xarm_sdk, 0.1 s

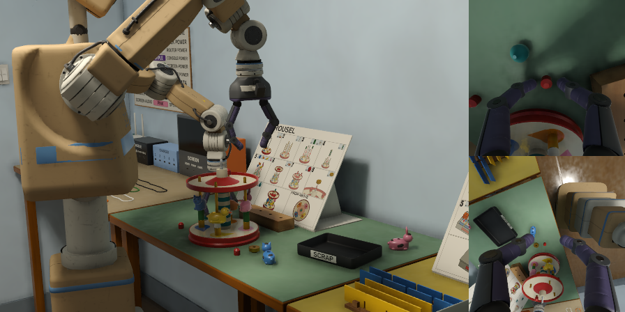R 370 -108 1111, 0 0 -100, -100 4 0, 37, tips 0 -27 145, 0 27 146. L 414 424 797, 0 0 -100, 100 1 0, 29, tips 0 23 146, 0 -23 146. Base. Camera -39 -1503 1356, 25 95 -18, 96 -26 -3
right.set_servo_cartesian([370.3, -108.4, 1111.0, -179.9, 0.1, -92.3])
right.set_gripper_position(251)
right.move_thumb(0.0, -26.9, 145.4)
right.move_index(0.0, 26.9, 146.2)
left.set_servo_cartesian([414.1, 423.6, 797.1, -179.9, 0.0, 90.6])
left.set_gripper_position(198)
left.move_thumb(0.0, 23.2, 146.0)
left.move_index(0.0, -22.9, 146.5)
base.move(0.0, 0.0, 0.0)

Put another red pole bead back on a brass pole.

right.set_servo_cartesian([370.4, -108.3, 1110.9, -180.0, 0.1, -92.3])
right.set_gripper_position(254)
right.move_thumb(0.0, -27.1, 145.5)
right.move_index(0.0, 27.7, 146.2)
left.set_servo_cartesian([414.1, 423.7, 797.2, -180.0, 0.0, 90.6])
left.set_gripper_position(158)
left.move_thumb(0.0, 18.1, 146.0)
left.move_index(0.0, -17.9, 146.5)
